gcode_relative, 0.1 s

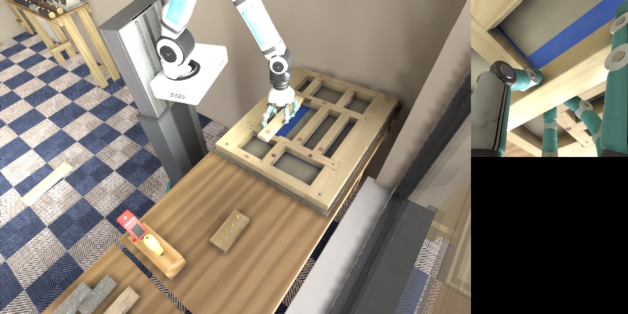R 474 18 121, 5 -2 -100, 95 -30 5, 36, tips 0 -27 146, 100 -32 140, 14 21 146, -15 21 145, -90 -29 145. Base. Camera 689 -799 900, -32 55 -77, 92 37 -11

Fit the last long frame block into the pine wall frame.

G91 G1 X-0.3 Y-1.9 Z0.2 A0.0 B0.0 C0.0 S21.1
M100 (middle) 1.1 -1.0 0.0
M100 (base) 1.2 4.5 0.0
